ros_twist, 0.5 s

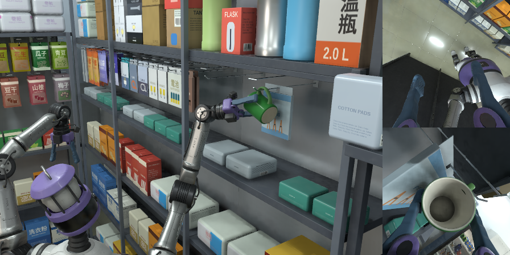R 363 -554 1793, -23 -94 24, -68 33 65, 85. L 409 260 1508, 0 0 -100, 0 -100 0, 100. Camera -915 -602 2073, 94 21 -27, 22 -98 0

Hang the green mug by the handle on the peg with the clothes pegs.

right_twist: {linear: {x: 0.000, y: 0.000, z: 0.000}, angular: {x: -0.01, y: 0.00, z: 0.00}}
right_gripper: {position: 0.095}
left_twist: {linear: {x: 0.000, y: 0.000, z: 0.000}, angular: {x: 0.00, y: 0.00, z: 0.00}}
left_gripper: {position: 0.100}
